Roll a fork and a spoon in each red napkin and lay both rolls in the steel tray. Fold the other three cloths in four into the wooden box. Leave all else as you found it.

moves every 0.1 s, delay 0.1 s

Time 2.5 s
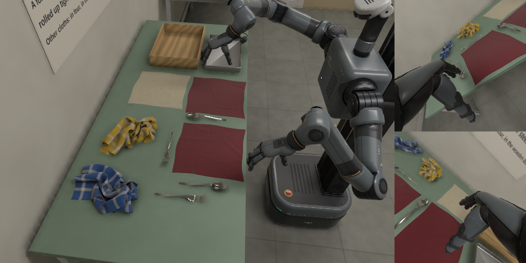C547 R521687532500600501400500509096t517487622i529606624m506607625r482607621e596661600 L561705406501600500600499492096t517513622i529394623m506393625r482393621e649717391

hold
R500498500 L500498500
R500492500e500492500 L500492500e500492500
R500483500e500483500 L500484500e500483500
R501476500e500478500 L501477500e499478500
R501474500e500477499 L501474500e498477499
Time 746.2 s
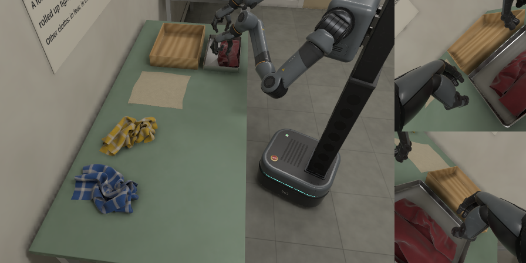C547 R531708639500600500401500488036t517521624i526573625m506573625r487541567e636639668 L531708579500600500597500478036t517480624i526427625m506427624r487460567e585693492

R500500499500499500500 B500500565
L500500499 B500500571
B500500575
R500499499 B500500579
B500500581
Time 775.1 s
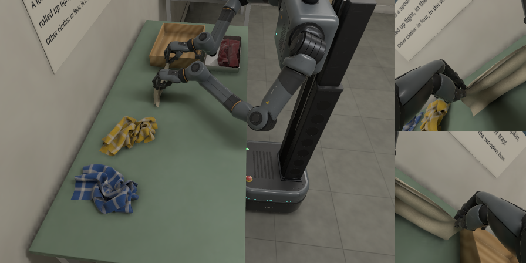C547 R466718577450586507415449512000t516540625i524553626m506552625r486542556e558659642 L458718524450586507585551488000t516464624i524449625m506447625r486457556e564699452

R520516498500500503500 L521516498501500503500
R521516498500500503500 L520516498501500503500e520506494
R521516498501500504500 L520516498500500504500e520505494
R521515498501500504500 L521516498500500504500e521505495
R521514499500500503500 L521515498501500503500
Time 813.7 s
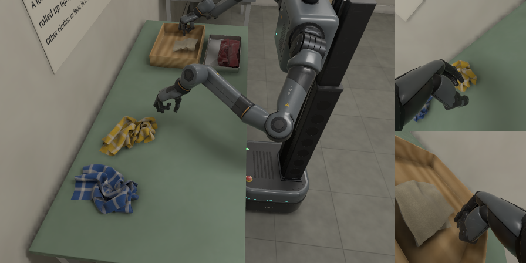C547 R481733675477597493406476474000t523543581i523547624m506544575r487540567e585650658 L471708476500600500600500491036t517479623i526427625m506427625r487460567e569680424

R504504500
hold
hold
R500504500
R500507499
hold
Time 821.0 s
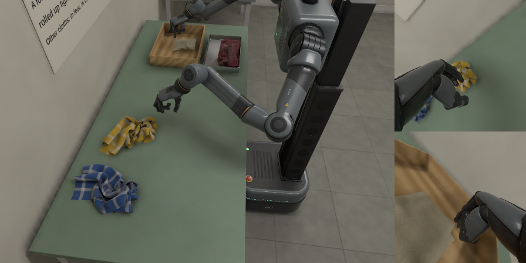C547 R466729668477597494406476476000t523543581i523547624m506544575r487540567e574650654 L471708476500600500600500491036t517479623i526427625m506427625r487460567e569680424

R500473490500502500500
R499473489500503500500
R499474489500503500500
R500474489500503500500
R500474490
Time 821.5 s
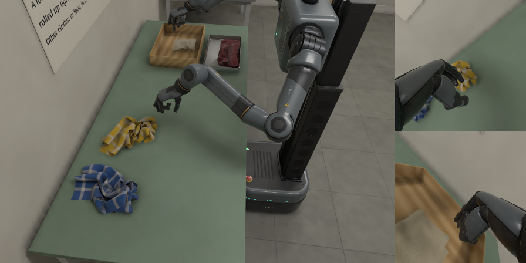C547 R466716663476597495405476480000t523543581i523547624m506544575r487540567e578641657 L471708476500600500600500491036t517479623i526427625m506427625r487460567e569680424

R500480491500502500500
R499487494
R499494497
R500498500
hold
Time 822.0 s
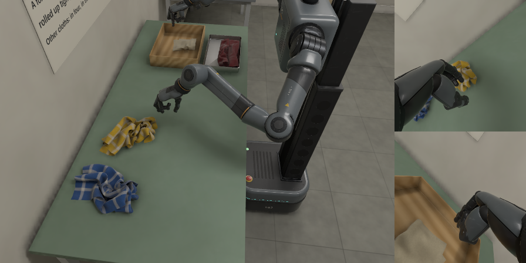C547 R466708660476597496405476483000t523543581i523547624m506544575r487540567e580633658 L471708476500600500600500491036t517479623i526427625m506427625r487460567e569680424

hold
Ri500502501
Rt500501509i501513504m500500507
Rt498489532i503529505m500505524
Rt495462541i504546501m500530543
Rt494445528i504542497m500552539
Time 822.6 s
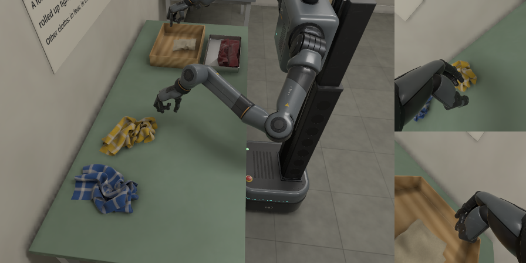C547 R466708660476597496405476483000t522539604i525567628m506546593r487540567e580633658 L471708476500600500600500491036t517479623i526427625m506427625r487460567e569680424

Rt497460510m500551521
Rt499479499i502518496m500534505
Rt500492498m500516500
hold
hold
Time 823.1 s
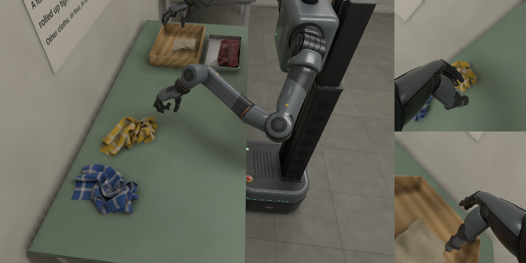C547 R466708660476597496405476483096t517488622i529604624m506606625r487540567e580633658 L471708476500600500600500491036t517479623i526427625m506427625r487460567e569680424

R501499490t500509502i500497501m500496500 L499500498500501500500t500504500i500496500m500496500
R502499477500499499500t500515502i499491501m500490500 L498501496499502500500t500505500i500495500m500495500
R503498463500498499500t500516501i499489500m500488500 L497501493499504500500
R503497454500498499500t500512500i499490499m500488500 L496501491499505500500
R504497451500498498500t500510500i499491500m500488500 L496501490499506500500
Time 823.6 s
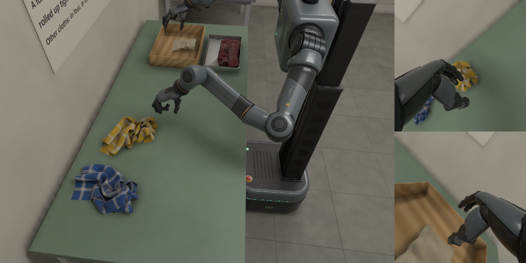C547 R467708645477597496405477481071t517505624i528592625m506593625r487540567e580629657 L470708474500600499599500486045t516484623i526422625m506422625r487460567e569679423

R504497451500497498500t499508500i499488500m500488500 L496501491499506501500
R504497450500497499500t499508500i499489500m500488500 L496501491500506501500
R504498450500497499500t500511499i500499500m500499499r500501499 L496501491500506500500
R504497450501497498500t501500500i500499500m500499500r500501500 L496501491499505500500
R504497450501498498500t500501500i500496500m500497500 L496500491499505501500
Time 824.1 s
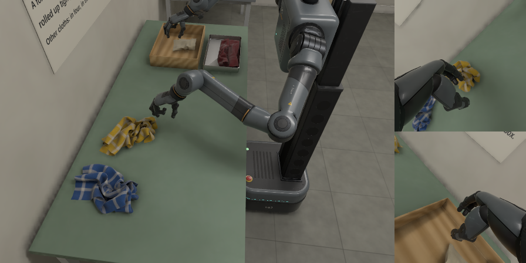C547 R469706621479598495405479476047t517518623i527582625m506582624r487540566e575621654 L468709469499600498597500476046t516484623i526422625m506422625r487460567e570677421

R505497451500498498500t501512498i499489499m500489499r500500498 L496501491499506501500
R505498451500497498500t500499500i500498500m500497500r500499500 L496501491499506500500
R504498451m500501500 L496500491499506500500
R504498451501498499500r500500501 L495501491499506500500
R505498451501497498500e479489480 L496501491499506500500
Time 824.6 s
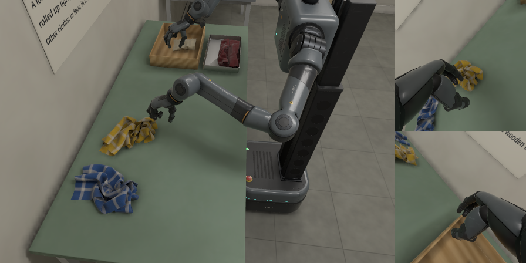C547 R472705592483598495406482472045t517516624i526578625m506577624r487540567e560608642 L465710464498600496593500464046t516484623i526422625m506422625r487460567e570673419

R504497450t500499500e481496483 L496501491499505501500
R505497450500498499500e482503486 L496501492499505501500
R505498451500497499500e482505486 L496501492499506500500
R504498451500497499500e481507485 L495500491499506500500
R503499450501497499500e479504479 L495501491499506501500
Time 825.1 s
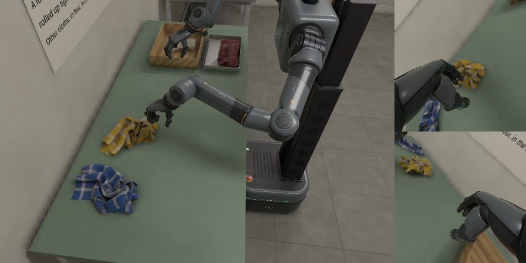C547 R474704565486599495407485467046t517515624i526578625m506578624r487540567e550608633 L463710459497600494589500454046t516484623i526422625m506422625r487460567e569671418

R501503451502497499500e476501471 L495504492499506501500
R498506451503496499500e474501463 L494506494499506501500
R495510452503496499500e475502459 L492508495499507501500
R492514453504495499500e476505455 L490509496498508501500
R491515453504494499500e479507453 L490510497498508501500
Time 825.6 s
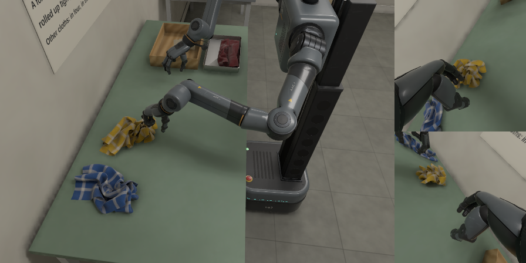C547 R473708539489599500409490460046t517515624i526578625m506578624r487540567e536610612 L459714455494600492582500443046t516484623i526422625m506422625r487460567e566671419

R492515453504495500500e483508452 L491510497498507502500
R492515453505495500500 L491509496498507502500
R492515453505494500500 L491509497498507501500
R492515453504494500500 L491509497498507501500
R491516454504495499500 L491510497499508502500
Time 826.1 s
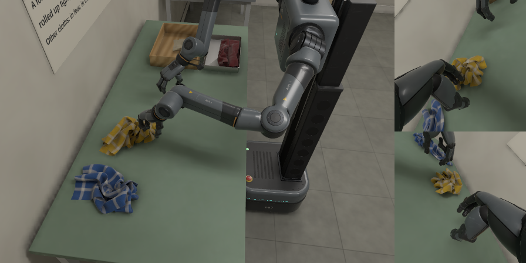C547 R468717513490599507414495450046t517515624i526578625m506578624r487540567e530616585 L454719454491599490574500432046t516484623i526422625m506422625r487460567e561671422

R491516454505495499500e500524453 L490509496499508502500
R492514455505495500500e501533463 L491509496498507502500
R494512463503496500500e502534476 L493507497498505501500
R495509475502497500500e503527483 L495505499499504501500
R496504488e502515490 L497502500
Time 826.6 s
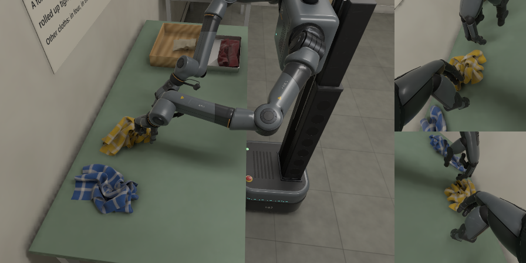C547 R465724492491599514418501443046t517515624i526578625m506578624r487540567e531630566 L449724452487599489565500424046t516484623i526422625m506422625r487460567e557672425

Re500507499
hold
hold
hold
hold
R500503500 L501503499
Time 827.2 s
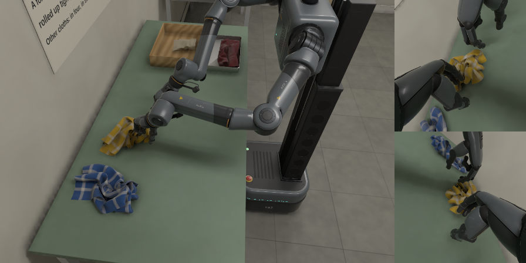C547 R464724491490599514418500442046t517515624i526578625m506578624r487540567e531632566 L449724452486598489565500424046t516484623i526422625m506422625r487460567e557672425

R499506499e500509500 L501507497e501501501
R498509498e500514500 L500511495e500500502
R497511498e501516499 L500514494
R497513498 L500515494
R496512498 L500515495
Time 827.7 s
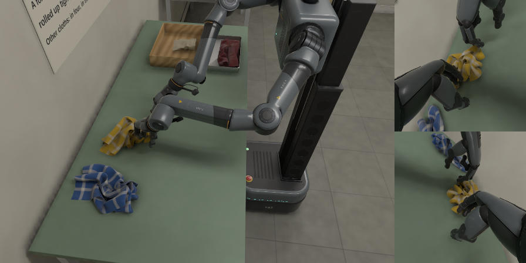C547 R463728491491599514418500442046t517515624i526578625m506578624r487540567e531637566 L449728450486598489565501424046t516484623i526422625m506422625r487460567e557673426

R495512496 L500513498
R494511496e505519492 L501512503
R493510496e507519493 L500510509
R492508498e506519492 L499508512
R494505498e505515494 L500504512
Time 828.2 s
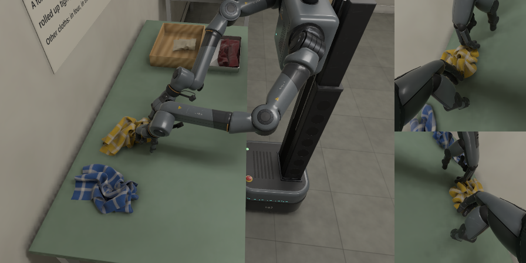C547 R460734489491599514418500442046t517515624i526578625m506578624r487540567e534647562 L449735450486598489565500424046t516484623i526422625m506422625r487460567e557675428

R496502499e503510496 L501501509
Re501505499 L501500505
R499500500
hold
R500500500
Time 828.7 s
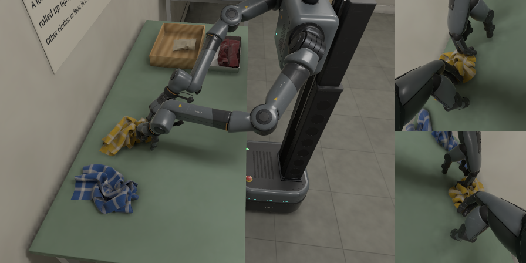C547 R458736488490599514418500442046t517515624i526578625m506578624r487540567e535651560 L449736454486598489565501424046t516484623i526422625m506422625r487460567e556676429

hold
R500503500 L500503500
R500506500 L500506500
R501505500 L500505500
hold
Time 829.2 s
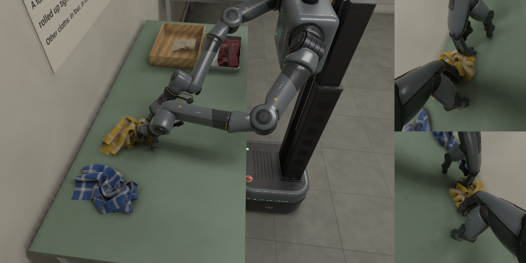C547 R458737488490599514418500442046t517515624i526577625m506578624r487540567e536653559 L449738454486598489565500424046t516484623i526422625m506422625r487460567e556677430

hold
R502502501e500504504 L500501499
R504502501e498504507 L501501497
R507502502e496502509 L501501494
R509502502e496501511 L501501492
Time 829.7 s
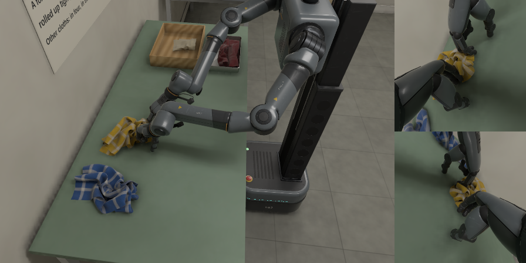C547 R459737488490599514418500443047t517515624i526579625m506578624r487540567e535654562 L449738453486598489565501424046t516484623i526421625m506422625r487460567e557677429

R509502503e496501512 L501501490
R510501502e496501512 L501501490
R510501503i500498499e496502511 L500501490
R509501502e498502510 L500501491i500501500
R507501502i500498500 L500501493
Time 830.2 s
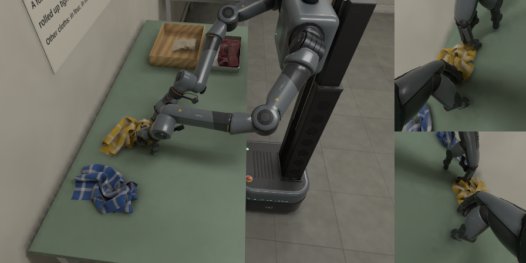C547 R464737490490599514418500442046t517515624i526578624m506578624r487540567e533654568 L450738448486598489565501424046t516484623i526421625m506422625r487460567e557676428

R505501501 L500501495
hold
L500501499i500502501
hold
hold
R501498500 L501502497i500501500
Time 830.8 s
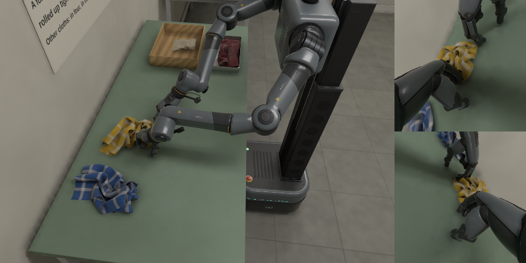C547 R466737490490599514418500442046t517515624i526578625m506578624r487540567e533654570 L450738446486598489565501424046t516484623i526422625m506422625r487460567e557675428

R501494500 L502502493
R500489500i500501500 L504502488i500501499
R500485499 L505502485
R499484497500501500500 L506501484499501499500
R499487496500503500500 L507501485499503499500
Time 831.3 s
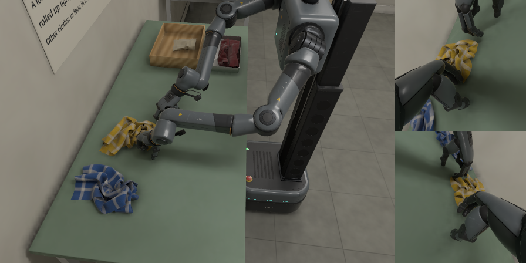C547 R466733490490599514418500442046t517515624i526578625m506578624r487540567e532651571 L451738442486598490565501424046t516484623i526422625m506422625r487460567e558675427

R498489494500507500500 L507501485500506500500
R497489492500509500500 L508501486500507500500
R496490491500509500500 L509501485499508500500
R496491492501509500500 L509501486499508500500
R497492494501508500500 L507501489500506500500
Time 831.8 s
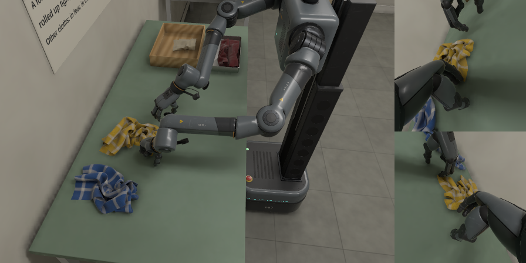C547 R465726486492599515411500454046t517515624i526578625m506578624r487540567e533650565 L456738434485598491555500416046t516484623i526422624m506422625r487460567e560673424

R498494495500505500500 L505501492500504499500
hold
R499499500500501500500
hold
L500501500500501500500
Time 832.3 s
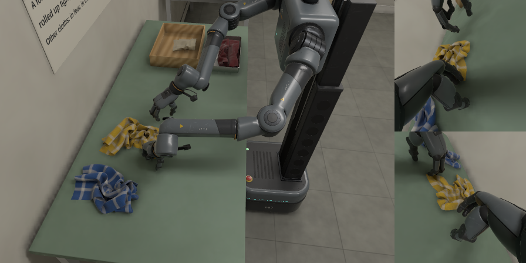C547 R464724485494599516408500461046t517515624i526578625m506578624r487540567e534649562 L458738431485598492551500414046t516484623i526422624m506422625r487460567e560673424

hold
hold
R501498503498500501500t500503500i500497500m500498500 L500499501t500497500i500503500m500503500
R503496506496501501500t500505500i500495500m500495500 L500496501t501496500i500501500m500502499
R504494511495502500500e491491522 L499492501t501486498i500506499m500507498r500500498
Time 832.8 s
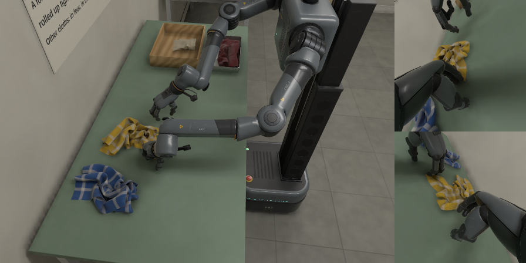C547 R464724485493599514408499461043t517517624i526576625m506577624r487540567e533649566 L458738431485599492550501413043t516483624i526424624m506423625r487460567e560672424

R506492513493501500500i500499500m500499500 L499488501t502474494i499512498m500512497r500500497
R507491514492501501500t501513498i500494499m500495499r500500498 L500487500t500501500i500499500m500499500r500500501
R508492515492502500500t500501500i500499500m500499500r500500501 L501488500i500497501m500497502r500500502
R508492514493502500500t500510498i500494499m500494499r500500499 L500490503
R508492514493502501500t499495501i500502501m500501501r500500501 L498492505501500499500
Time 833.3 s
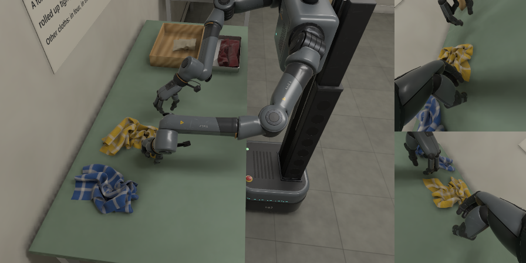C547 R468719492492600501407493464029t517525623i526571624m506571624r487540566e529646582 L458732431485598492550500413033t517477623i526427624m506427624r487460567e561671422

R508493514495502501500 L496494508504501498500
R508494515496503500500 L496496512506501498500
R508495514497503500500t500498500m500501500e500497518 L495498514507501498500
R508495514497502500500e500496517 L495499515507502497500
R508494514497502501500 L494499515507502497500
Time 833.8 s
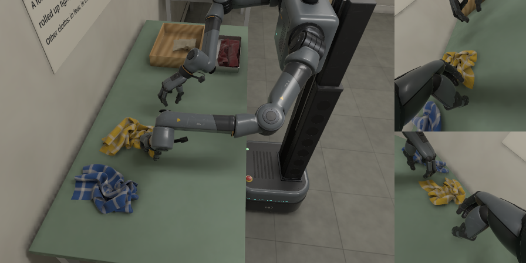C547 R472716499490599493405489469034t517522624i526572625m506572625r487540567e529645594 L456730437488599501549507413036t517479623i526427624m506427625r487460567e556671426

R508495514497503500500 L495499515506501497500
R508495514497502500500 L495500513506501497500
R509494514497502500500 L496504510505501498500
R509494514496501500500 L497508507503501499500
R508494513496500499500 L500511504
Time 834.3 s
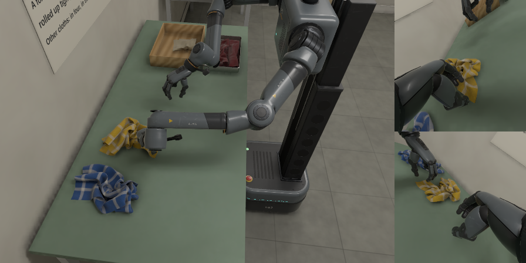C547 R476713506489599488404486474034t517522623i526572625m506572625r487540567e530645603 L453730444493599511547513413036t517479623i526427624m506427625r487460567e551671430

R506495511497499499500 L500511501
R504496508 L500509500
R502498504 L500505500
Re500496501
hold
